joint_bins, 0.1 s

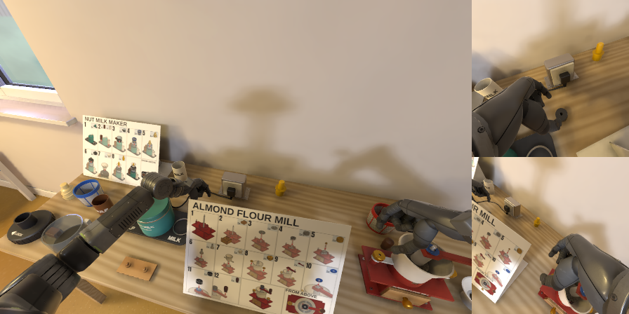R joints 39 79 -35 129 77 -60 37, 380 -256 283, -7 25 -97, 97 25 0, 26, tips 15 18 124, 15 75 125, 6 44 75, -10 40 66, -21 39 59. L joints 22 42 -24 93 54 -53 26, 512 249 92, 0 -42 -91, -100 0 0, 32, tips 15 -14 124, 15 -80 125, 6 -43 74, -10 -40 66, -22 -39 59. Torso joints 350. Base. Camera 79 20 693, 75 19 -63, 24 -97 0

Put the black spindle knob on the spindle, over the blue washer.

128 128 128 128 128 128 128 70 128 128 128 128 128 128 128 128 128 128 128 128 128 128 128 126 127 127 125 128 131 126 86 128 128 128 128 128 128 128 128 128 128 128 128 128 128 128 128 128 128 128
